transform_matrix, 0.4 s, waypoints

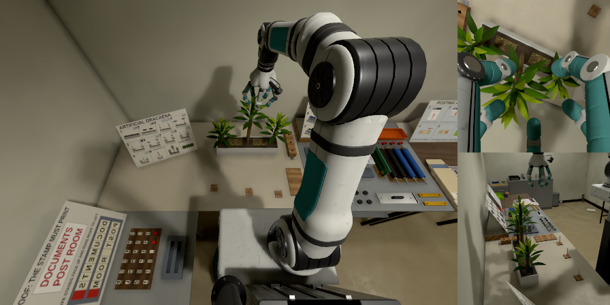R 605 58 538, 1 1 -100, 47 88 1, 69, tips 0 -43 147, 41 -13 147, 25 34 147, -25 34 147, -41 -13 147. Base. Head 0 57. Camera 12 187 1048, 54 0 -84, 0 -100 0
matrix: -0.881 0.473 0.006 0.605 0.473 0.881 0.013 0.058 0.000 0.014 -1.000 0.538; gripper: 0.069; thumb: 0.000 -0.043 0.147; index: 0.041 -0.013 0.147; middle: 0.025 0.034 0.147; ring: -0.025 0.034 0.147; little: -0.041 -0.013 0.147
base: 0.000 0.000 0.000
head: -0.001 1.000

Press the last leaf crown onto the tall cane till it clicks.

done
